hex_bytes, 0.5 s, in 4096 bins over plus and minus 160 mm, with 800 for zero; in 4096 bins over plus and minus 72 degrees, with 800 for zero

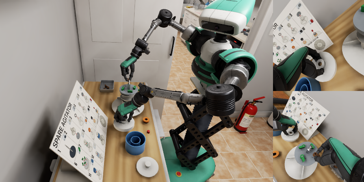R -16 544 943, 9 98 -18, -90 0 -43, 0, tips 15 36 124, 16 57 126, 6 44 67, -10 41 59, -22 41 54. L -25 664 707, -1 100 -1, 100 1 8, 30, tips 15 -22 125, 24 -68 125, 6 -67 125, -10 -43 56, -22 -42 51. Base. Camera 751, 3 56 83, 100 -6 0

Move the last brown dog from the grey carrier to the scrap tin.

70882679F7FC7FF80EFFF8027F0806800800800800800800800800800800800800800800800800800800D67800800800800800800800800800800800800800800800800800800
